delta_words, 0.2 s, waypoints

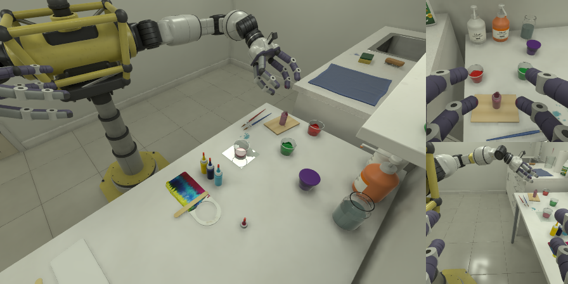R -509 324 577, 73 31 61, 65 -2 -76, 202, tips 29 -117 235, 29 116 235, -29 116 235, -29 -116 235. L 313 466 857, 45 52 -73, -85 0 -53, 101, tips 29 62 234, 29 -64 235, -29 -49 235, -29 49 235. Camera 673, -1 70 72, 100 1 0

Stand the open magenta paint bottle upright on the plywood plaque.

done
